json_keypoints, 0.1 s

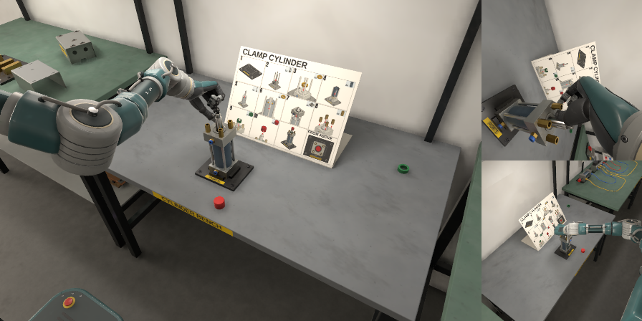R 636 -363 196, 15 -48 -86, 96 29 0, 3, tips 15 34 125, 16 59 126, 6 43 74, -10 40 66, -21 39 59. Base. Camera -12 -885 771, 61 42 -67, 53 -85 -6
{"arm": {"points": [618.5, -304.8, 299.6, 625.4, -366.1, 196.0, 647.2, -359.5, 196.1], "thumb": [15.2, 33.7, 124.6], "index": [16.2, 59.4, 126.2], "middle": [6.5, 43.5, 74.4], "ring": [-9.7, 39.9, 66.1], "little": [-21.2, 39.2, 59.4]}, "base": [0.0, 0.0, 0.000]}

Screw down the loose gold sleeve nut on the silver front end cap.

{"arm": {"points": [626.3, -303.2, 299.7, 626.9, -364.5, 196.1, 646.6, -361.1, 196.1], "thumb": [15.2, 37.7, 123.6], "index": [16.2, 52.5, 124.2], "middle": [6.5, 43.5, 73.4], "ring": [-9.7, 39.9, 65.1], "little": [-21.0, 39.1, 59.5]}, "base": [0.1, -0.1, 0.000]}
